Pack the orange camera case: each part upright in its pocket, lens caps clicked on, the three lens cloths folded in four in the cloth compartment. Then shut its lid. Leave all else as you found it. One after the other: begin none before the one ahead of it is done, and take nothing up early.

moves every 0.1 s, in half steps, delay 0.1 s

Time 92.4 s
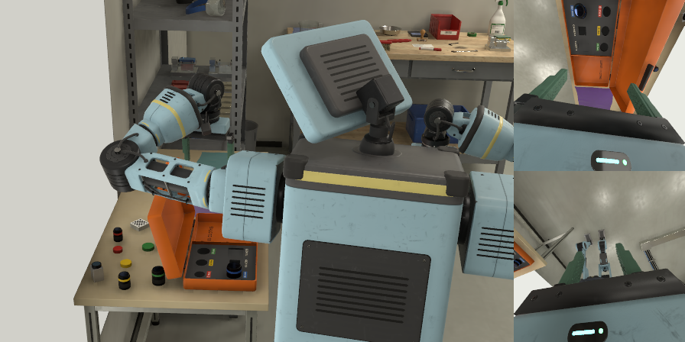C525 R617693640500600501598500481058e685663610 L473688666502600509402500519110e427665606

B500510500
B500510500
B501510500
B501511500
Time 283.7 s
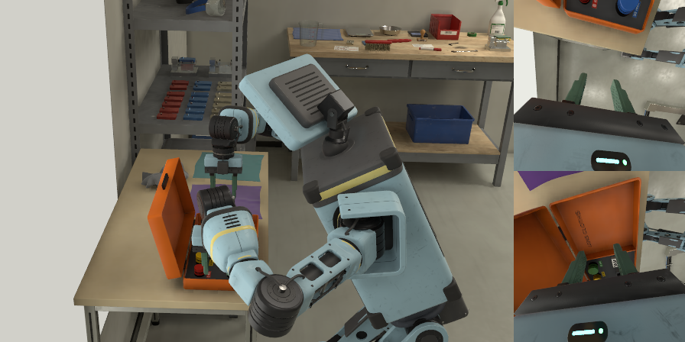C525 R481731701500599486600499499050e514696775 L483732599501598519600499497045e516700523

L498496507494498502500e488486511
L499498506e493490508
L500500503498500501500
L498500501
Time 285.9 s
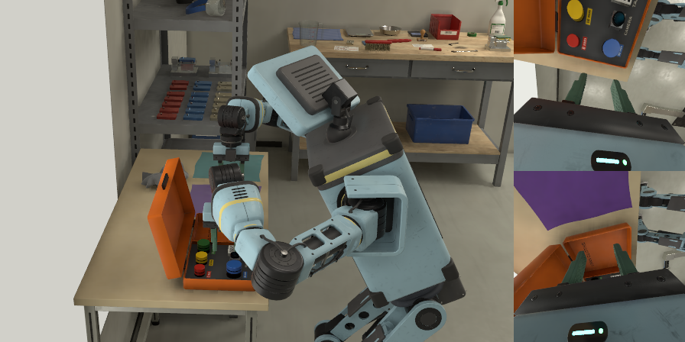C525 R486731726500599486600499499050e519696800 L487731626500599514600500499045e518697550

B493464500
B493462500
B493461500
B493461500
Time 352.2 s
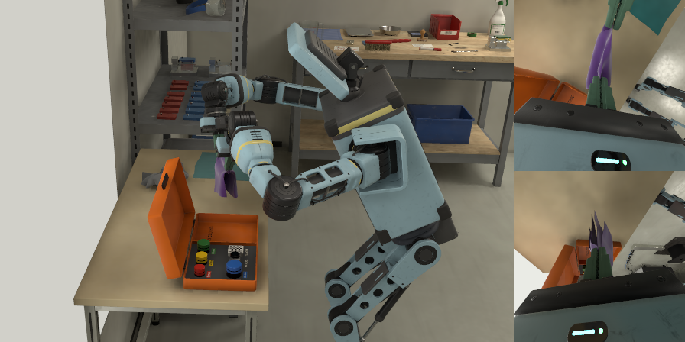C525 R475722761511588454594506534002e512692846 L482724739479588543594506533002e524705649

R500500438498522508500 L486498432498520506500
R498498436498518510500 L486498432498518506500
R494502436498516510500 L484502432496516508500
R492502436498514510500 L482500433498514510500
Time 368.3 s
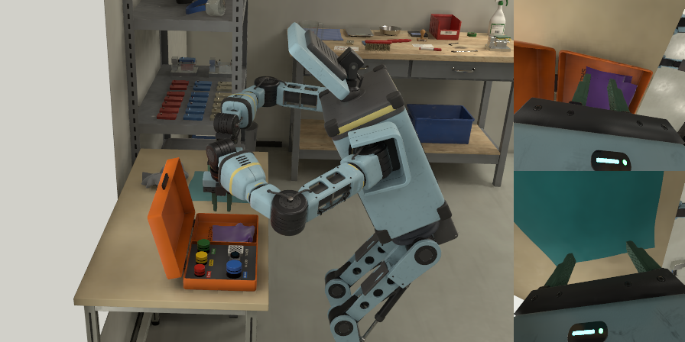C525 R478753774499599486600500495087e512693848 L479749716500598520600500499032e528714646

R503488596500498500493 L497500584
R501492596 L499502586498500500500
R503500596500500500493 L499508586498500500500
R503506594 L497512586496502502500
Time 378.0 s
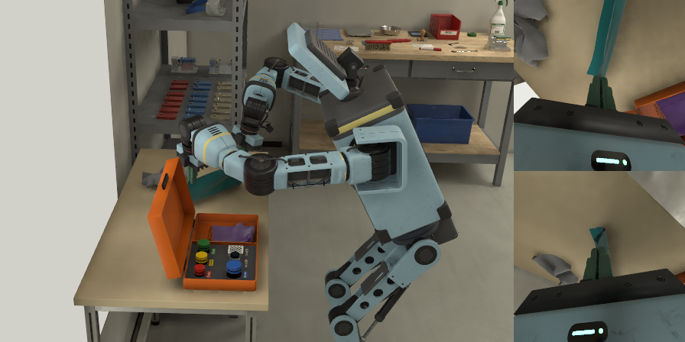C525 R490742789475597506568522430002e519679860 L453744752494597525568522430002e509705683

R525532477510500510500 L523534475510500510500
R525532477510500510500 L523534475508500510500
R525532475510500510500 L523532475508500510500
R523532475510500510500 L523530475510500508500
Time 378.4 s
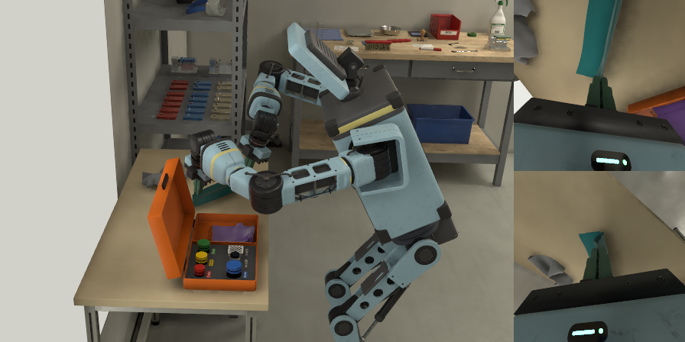C525 R495749783468594513566532432002e515680851 L458751747487594532566532432002e514712670

R521528477508500508500 L521530477508500508500
R519526481506500506500 L519528479506500508500
R517522483504500504500 L515524481504500506500
R518520485 L515520483504500502500
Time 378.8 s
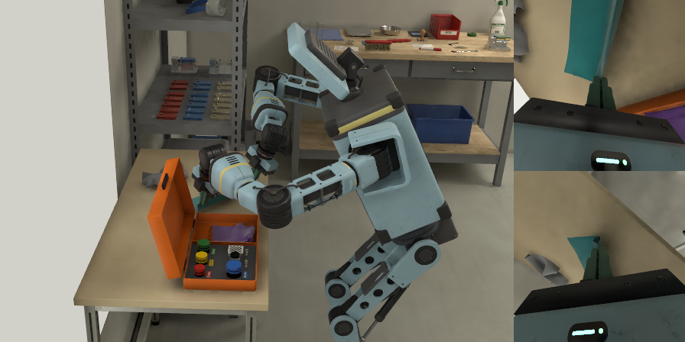C525 R500756778463591518564540434002e512683842 L463758742482591538564540435002e519718660

R514516488502500502500 L512514486
R512514488e495502478 L512514488
R508510492 L508510492500500502500
R506506496502500500500 L504506494
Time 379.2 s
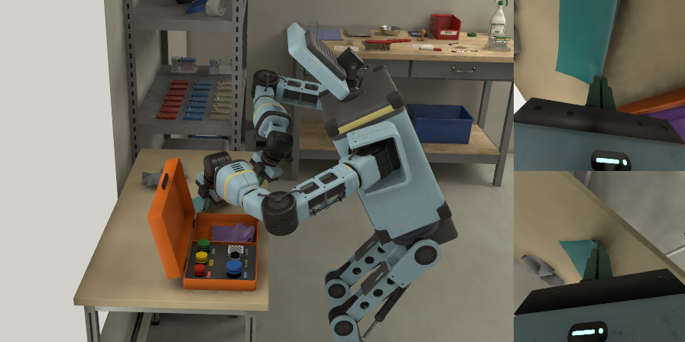C525 R503759775461590520563542435002e511685836 L466761739481590539564542435002e523721655

R502500498 L500500498
hold
hold
hold
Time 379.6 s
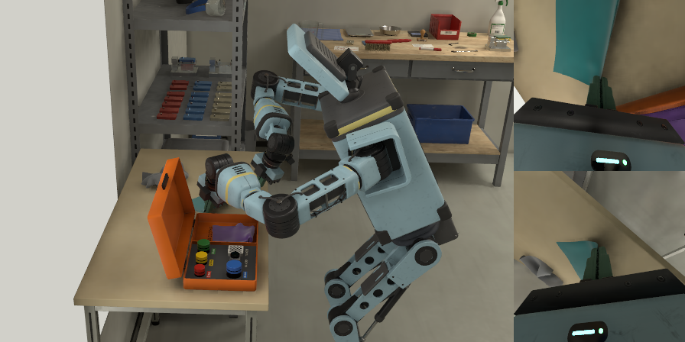C525 R503760775461590520563542435002e510685835 L466762738480590539564542436002e523721655

R500500500500500500522 L500500500500500500522
hold
hold
hold
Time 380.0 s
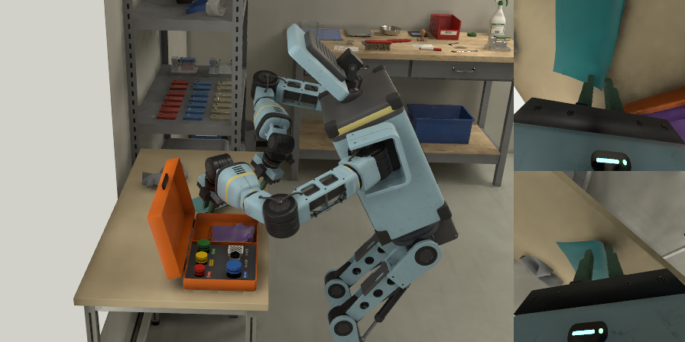C525 R503760775461590520564542435024e510685835 L466762738480590539564542436024e523721655

hold
R500498500 L500498500
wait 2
R500498500 L500498500
R502494498 L502494498
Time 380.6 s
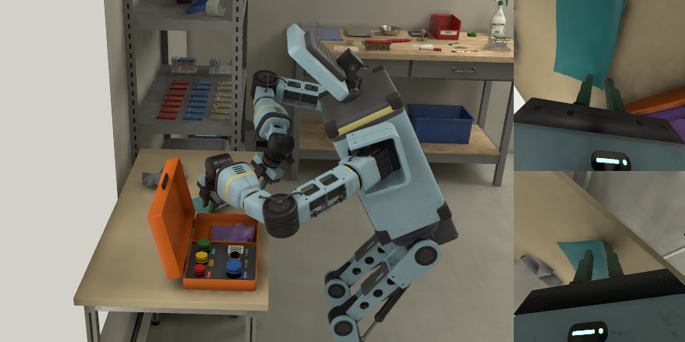C525 R503760775461590520564542435024e511685835 L466762738480590539564542436024e523721655

R504488496498500500503 L504488496500500498503
R506480494496500498500 L506480494498500496500
R506472494496498496505 L510472492496500496503
R502468496494494494500 L514466492496496494500
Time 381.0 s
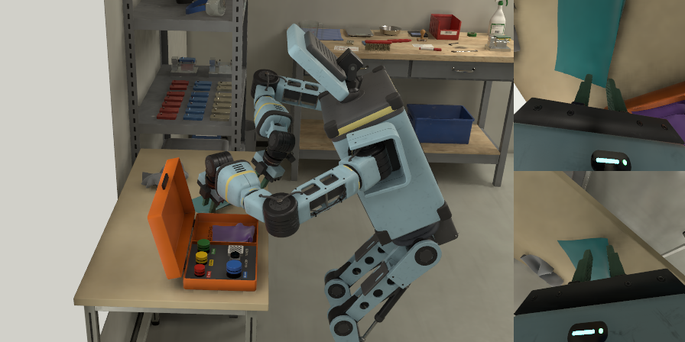C525 R504758774461590519564541435027e511684835 L467760737481590539564542435027e523720654

R494468502492486494500 L514468492496488490500
R480476513490478496500 L514476498496480488500
R469486519488470496503 L516486503498476488503
R465492523486468494500 L514492508498474488500
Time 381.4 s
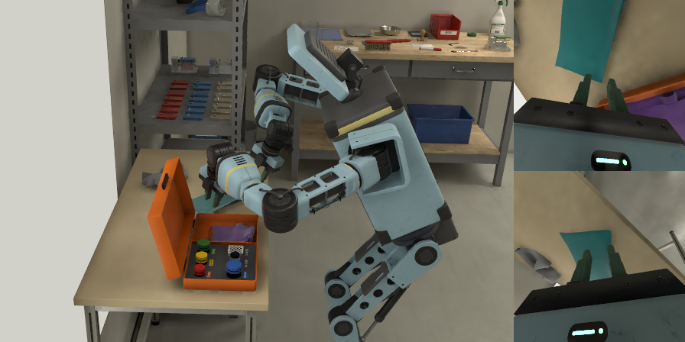C525 R503751774463592510571535439029e513681843 L470753736484592535572535440030e522716654

R465494521486468494500 L514494508500474486500
R463496519488470494500e524504563 L514494510502474486500
R463496519490470494503 L512496510502472488503
R463494517488468494500 L512496514502472488500
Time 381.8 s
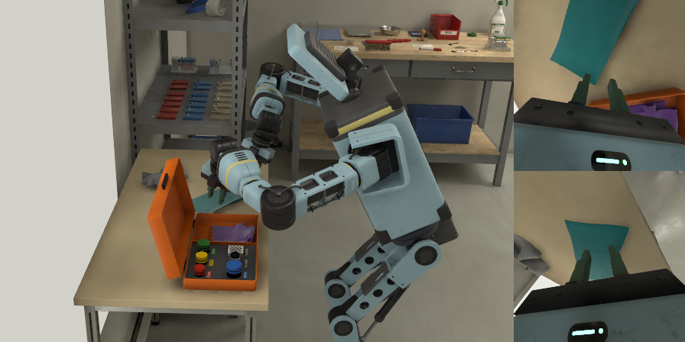C525 R495750779467594493585527455032e517683858 L473751737487594532585527455033e521715656

R464498515488468492500 L515498516502472488500
R464496515490468492500 L513496516504472488500
R464496513490468492500 L513496516504472488500
R464498509490468492500 L513498518506472488500
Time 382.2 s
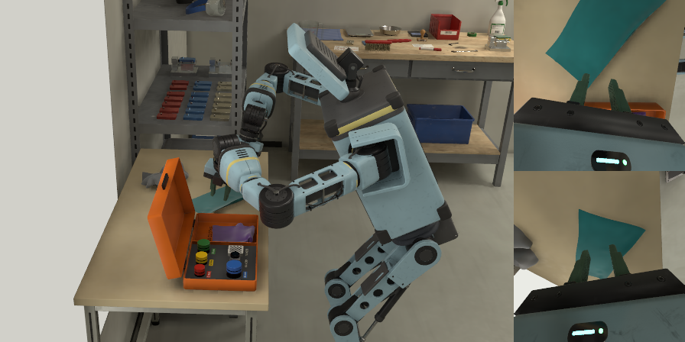C525 R487749782476595479595519475035e522686867 L476750741489594531595520475036e520716658

R466500505492468492503 L513500520506470490503
R468500503492468492500 L513502518506470492500
R468502501492468492500 L513502518508470492500
R470504497492468494500 L513502518508470492500
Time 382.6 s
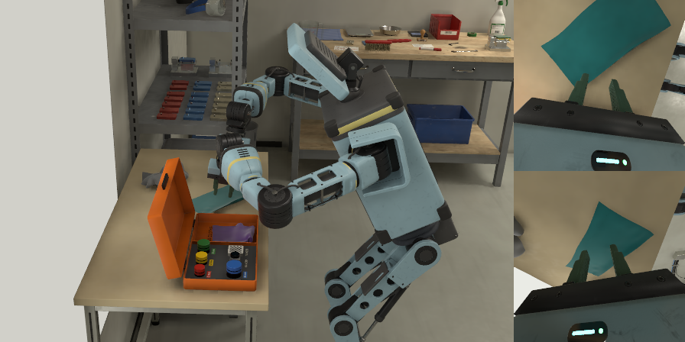C525 R480748784488594468599512497038e522690869 L479750745489594532599512497039e519717660

R474506493494468494500 L511504518508468494500
R476508491496468492500 L511506518508468496500
R478508489496468492500 L511510518508468496500
R480510487496466494500e481514463 L511510518508468498500
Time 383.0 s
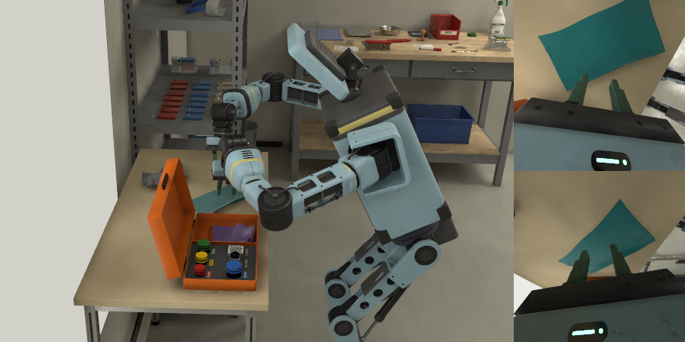C525 R474749783502593462598506521038e519695865 L481751748486593535598507521039e520719660

R479512485496466496500e481512459 L509512518506468498500
R481514483496466494500 L507512518506468500500
R483514483496468494500 L507512518508468500500
R485510482498468494500 L505512516508468500500
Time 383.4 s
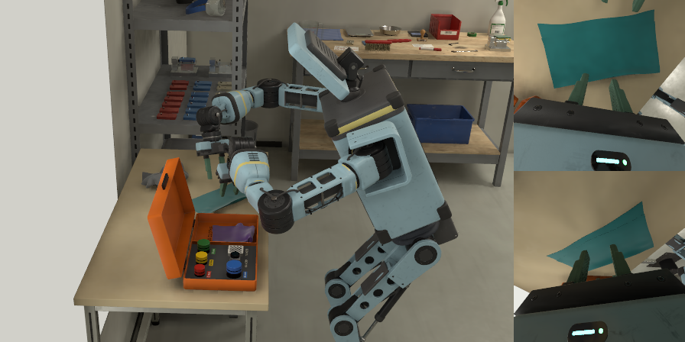C525 R470752779516591461589503545038e515698855 L483753752479591536590503544039e520722662

R489510482498468494500 L503512516508468500500
R491510484498472494500 L501510516506472500500
R496508488500478494500 L500508512504478500500
R496504492500486498500 L498506508502484502500
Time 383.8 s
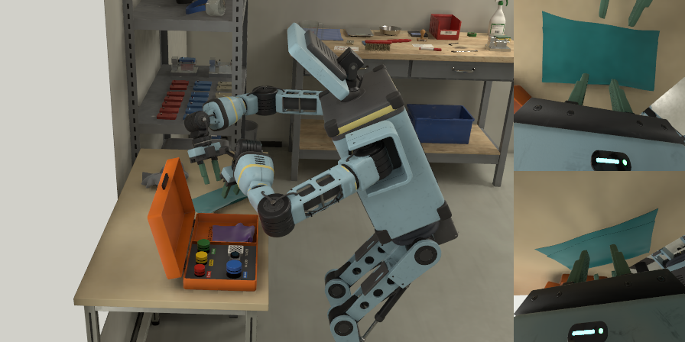C525 R467754776528589464578500562038e511702843 L484756755472589536578500562039e520726664

R498502496500492500500 L500504504502492502500
hold
hold
R500502500500500500500
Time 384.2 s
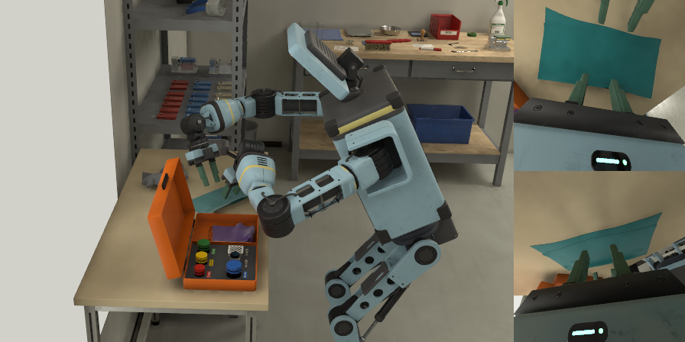C525 R467755774533588467572499569038e510702839 L483757757468588534572499569039e520727665

hold
hold
R498502498 L500502502
R496506496 L500506502
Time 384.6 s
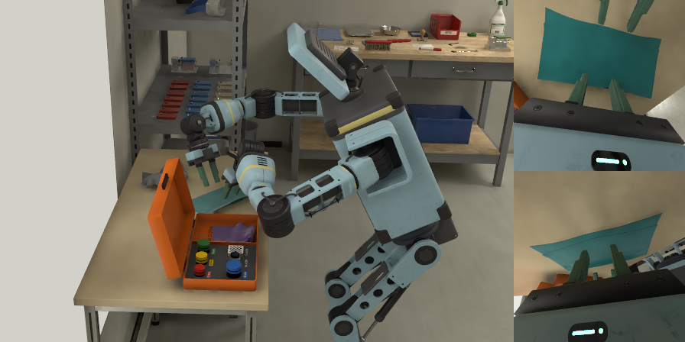C525 R467755774533588467572499569038e510702839 L483757757468588535572499569039e520727665

R496514496 L502512502
R496518496 L502516502
R494520496 L504520504
R494520496 L502518504
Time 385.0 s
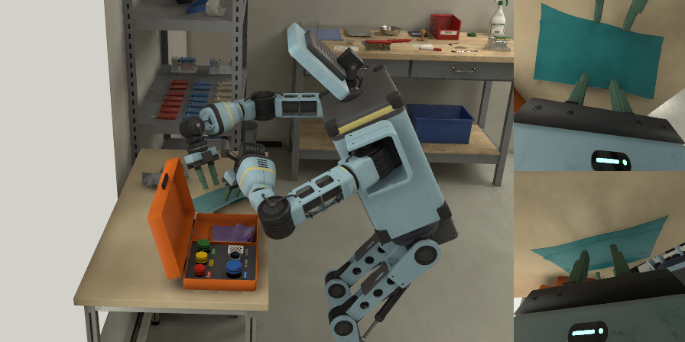C525 R466758773533588467572499569038e510704837 L484759757468588535572499569039e521729665

R498516496 L502514502
R500512498 L500512500
R500510500 L500512500
R500510500 L500510500
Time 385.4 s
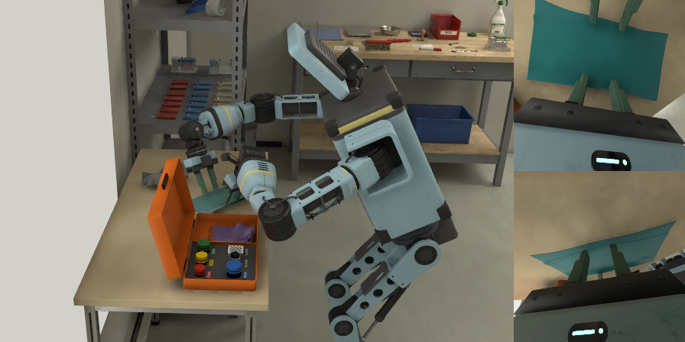C525 R465761773533588467572499569038e510705835 L484762758468588535572499569039e521730666

R500508500 L502512498500498498497
R500508500 L502512498498498498509
L500510496498500500500
hold
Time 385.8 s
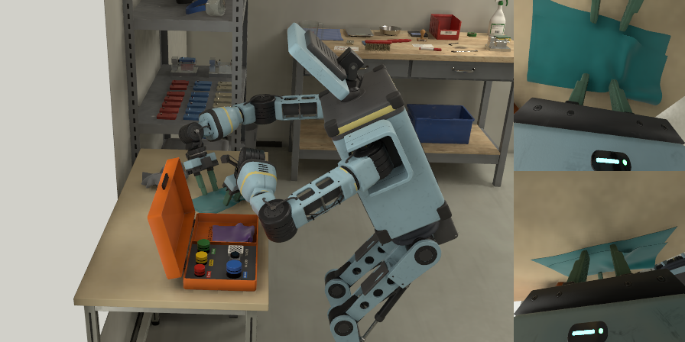C525 R465762773533588467572499569038e510706835 L484764758468588535572499570038e522731666

R500504500
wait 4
L498504502
L496504504
L494504504
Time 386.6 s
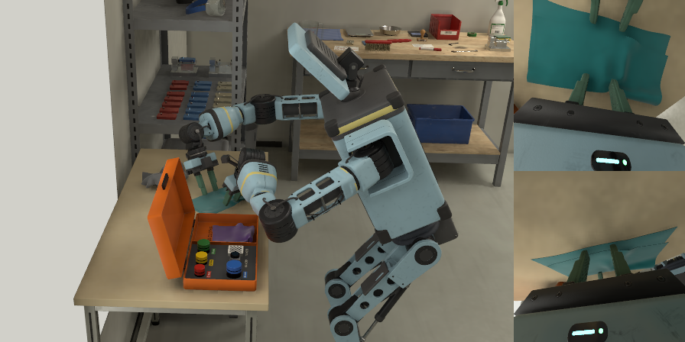C525 R465762773533588467572499569038e510706835 L484764758468588535572499570038e522731666

L494504504
L492504506
L492504506
L492504506
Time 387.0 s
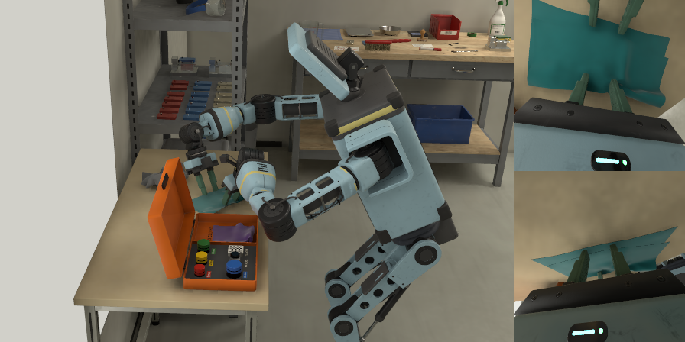C525 R465762773533588467572499569038e510706835 L483764759468588535572499569038e521731667

L492504504
hold
hold
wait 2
R502504500500500500496 L500504502500500500497
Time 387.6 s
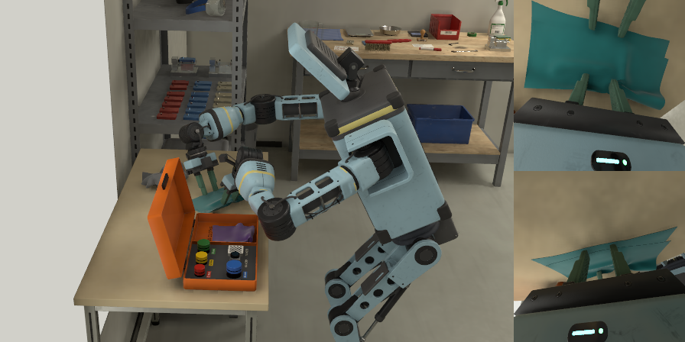C525 R465762773533588467572499569038e510707835 L482764760468588535572499569038e521731668

R502504502500500500493 L500504504500500500504
R504504504 L502504504498500500506
R504504504502500498495 L502504504498500500505
R504502506 L502504504
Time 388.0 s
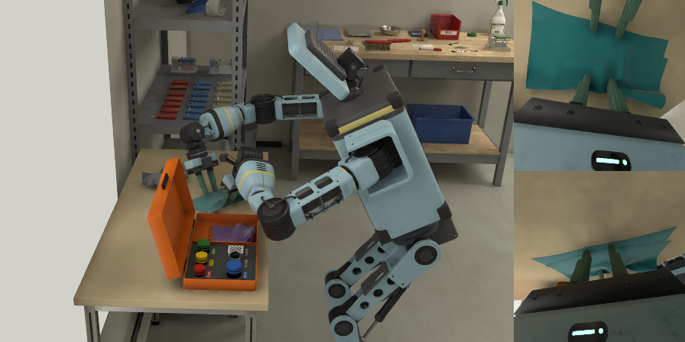C525 R466763773533588466572500569027e510707836 L483764760468588535572499569027e521731668

R504504506502500498496 L502504504500500500496
R504504506 L504504504
R504504504500498500496 L504504504500500500497
R504504504 L504504504
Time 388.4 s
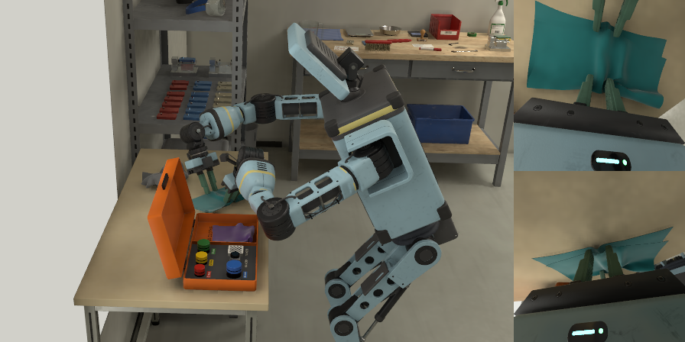C525 R466763774533588467572499569019e510706837 L483764761468588535572499569020e520731669

R506504506502500498496 L504504504500500498496
L504504504
R504504506500500500496 L504504504500500500496
R504504506500500500500 L504504506
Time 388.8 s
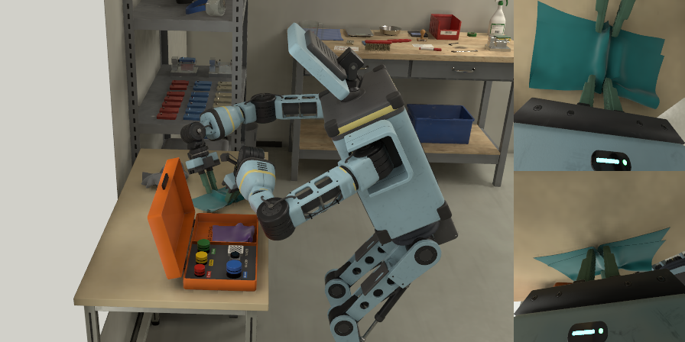C525 R467763774533588467572499569012e511706838 L484764762468588535572499569013e520732669

R506504506502500498495 L504504506500500498495
R506504506 L506504506500500498500
R504504506500500500497 L506504504500500500497
R504504506 L506504506
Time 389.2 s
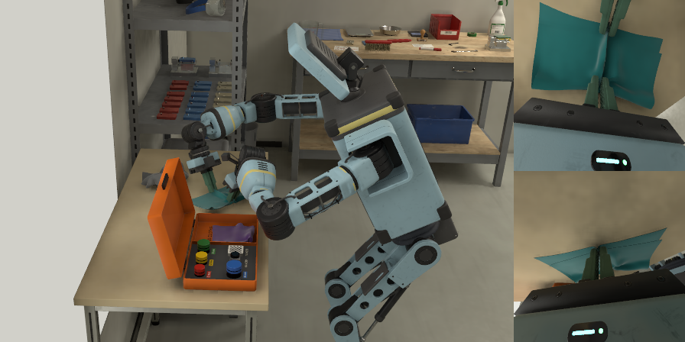C525 R468763775533588467572499569002e511706839 L484764762468588535572499570003e520732670

R506502506 L506504506500500498500
hold
L504504504500500498497
hold
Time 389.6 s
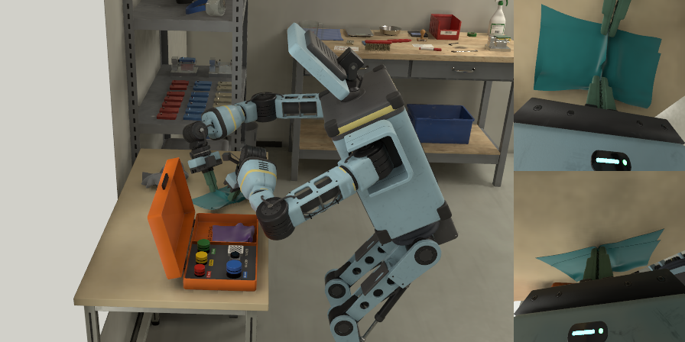C525 R468763776533588467572499569002e511707841 L485764763467588534572499570002e520732670

hold
R500500502 L504502502
R500496502 L504498502
R500490502 L502492502
R500482500 L502484502
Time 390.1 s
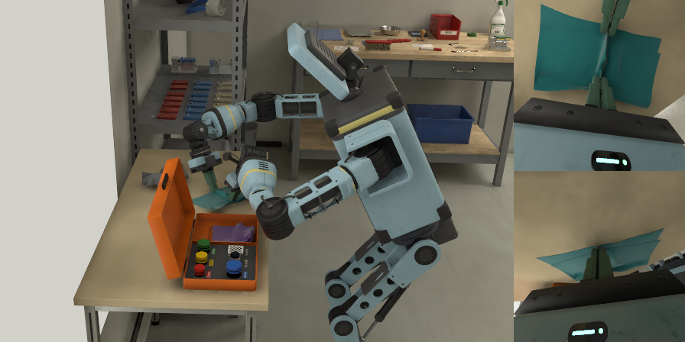C525 R469762776533588467572499569002e511706841 L485764763468588534572499570002e520732670

R500476500 L500476500498500502500
R500472500498500502500 L500472498498502502500
R498464500498502502500 L500466500
R498460502 L500462500500502500500e488472500
